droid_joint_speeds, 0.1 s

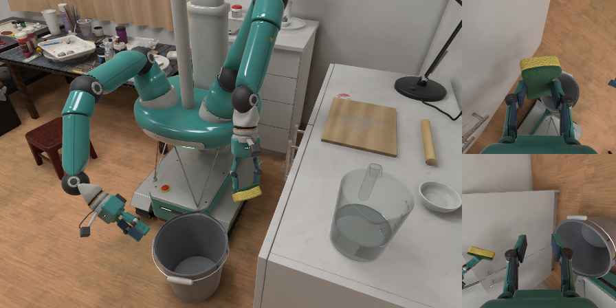R joints -8 80 58 49 48 152, 611 121 496, 1 82 -57, 0 -57 -82, 46. L joints 19 10 126 -59 23 60, 445 386 643, 36 17 -92, 52 -85 5, 46. Torso joints 241. Camera 1038 575 1254, -72 -29 -63, -37 93 0

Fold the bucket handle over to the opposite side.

[-0.01, -0.02, 0.01, -0.01, 0.00, 0.02, 0.52, 0.00, -0.01, -0.02, 0.06, 0.02, -0.06, 0.53, -0.096]
